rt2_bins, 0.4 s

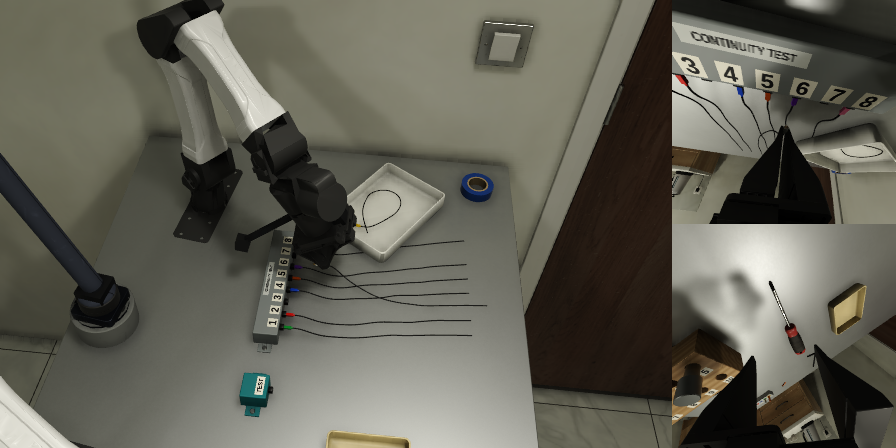R 346 -338 118, 40 28 -87, 10 93 34, 75. L 314 183 38, 50 7 -86, -14 99 0, 4. Camera 486 -524 948, -14 65 -74, 97 24 3

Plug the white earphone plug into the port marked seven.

0 128 128 128 128 128 128 0 117 146 120 128 128 127 255
